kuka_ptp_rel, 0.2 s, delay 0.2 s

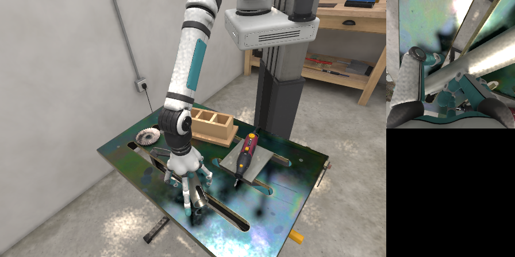R joints -58 73 65 4 39 -142, 403 568 21, -2 6 -100, -96 -27 0, 85, tips 0 -33 142, -21 8 89, 32 50 147, -31 50 147, -114 -38 127. Torso joints 834. Camera 346 973 598, 3 -76 -65, -99 6 -11

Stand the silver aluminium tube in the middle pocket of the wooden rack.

PTP_REL {A1 -0.03, A2 -0.07, A3 -0.01, A4 -0.01, A5 0.07, A6 0.04}
GRIP(88.5)
SET_thumb({thumb_x 0.0, thumb_y -1.0, thumb_z 1.0})
SET_ring({ring_x -1.1, ring_y -0.1, ring_z 0.2})
